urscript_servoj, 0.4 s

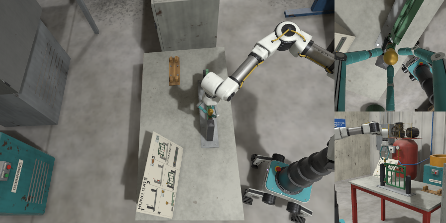R joints 100 22 -101 91 99 -83 -132, 615 -35 326, 0 0 -100, -94 -33 0, 37, tips 0 -25 200, 22 12 199, -22 13 200. Torso joints 471. Base. Camera 480 508 1554, 26 -35 -90, -92 -37 -13
servoj([1.7528, 0.3894, -1.7701, 1.5917, 1.7320, -1.4414, -2.3020])
rq_move(201)
set_thumb([0.000, -0.025, 0.200])
set_index([0.022, 0.012, 0.199])
set_middle([-0.022, 0.013, 0.200])
set_torso([0.471])
set_base([0.000, 0.000, 0.0000])

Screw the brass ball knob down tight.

servoj([1.7526, 0.3911, -1.7691, 1.5951, 1.7313, -1.4413, -2.3094])
rq_move(213)
set_thumb([0.000, -0.019, 0.200])
set_index([0.018, 0.010, 0.199])
set_middle([-0.017, 0.010, 0.200])
set_base([0.000, 0.000, 0.0001])
